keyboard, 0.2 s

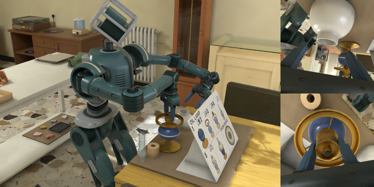R 146 703 1409, 0 100 1, -43 -1 90, 46. L 301 758 1687, -67 63 -40, 52 1 -86, 85. Base. Camera 894, 0 38 92, 100 0 0

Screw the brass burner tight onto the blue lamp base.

R> a1 w1 e23 j1 x8
